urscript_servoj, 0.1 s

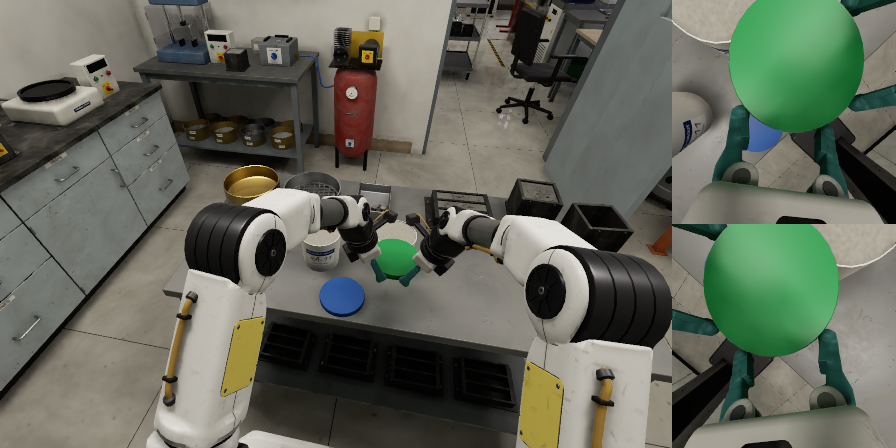R joints 4 36 14 92 11 41 -60, 550 -73 977, 18 29 -94, 85 -53 0, 72. L joints 1 38 17 89 6 40 -51, 550 27 977, 18 -29 -94, -85 -52 0, 72. Torso joints 672. Camera 25 15 1580, 72 14 -68, 19 -98 0
servoj([0.0689, 0.6308, 0.2369, 1.6024, 0.1985, 0.7089, -1.0393]) # right
rq_move(0) # right
servoj([0.0092, 0.6656, 0.2911, 1.5537, 0.1090, 0.7050, -0.8981]) # left
rq_move(0) # left
set_torso([0.672])

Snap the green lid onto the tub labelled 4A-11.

servoj([0.0355, 0.6829, 0.2898, 1.5475, 0.2403, 0.6535, -1.0292]) # right
servoj([0.1758, 0.6893, 0.3738, 1.5604, 0.1896, 0.6760, -1.0816]) # left
